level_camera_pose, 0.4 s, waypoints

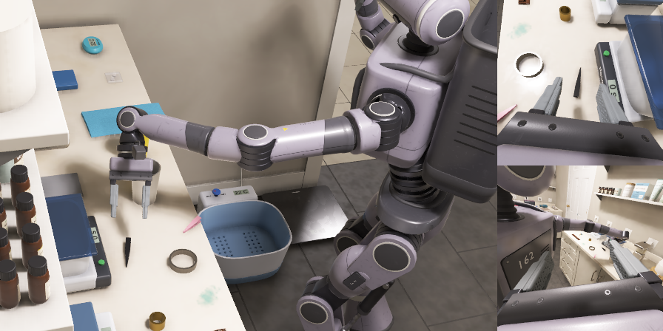R 360 983 1949, -26 7 -96, -92 -33 22, 94. L -119 1282 1373, 5 73 -68, -100 0 -7, 58. Camera 1374, 7 63 77, 99 -12 0
R590746737474507404408467522094 L470821593505573432400500493058

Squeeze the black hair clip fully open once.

L470823592505573432400500493058
